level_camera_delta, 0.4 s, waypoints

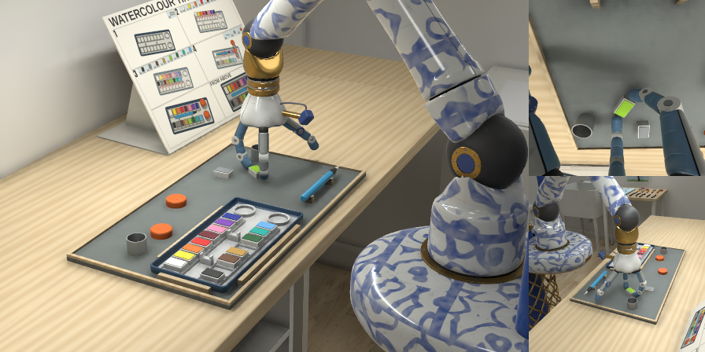R 0 690 1525, 1 100 0, -87 1 -50, 100, tips 0 -112 126, 24 14 147, -30 17 147. Base. Camera 716, 0 42 91, 100 0 0

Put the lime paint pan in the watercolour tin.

R500500500500500500491t500500500i497498500m508495500 B500500500
